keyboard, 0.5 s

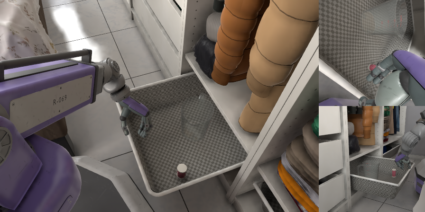R -83 776 493, -12 79 -59, 96 25 14, 33, tips 15 21 122, 21 67 122, 4 71 122, -13 74 119, -28 76 107. Camera 921, 0 79 61, 100 0 0

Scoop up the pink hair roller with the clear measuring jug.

> d87 r38 w64 i8 e6 l13 z3 index 0 1 0 little 0 -1 0
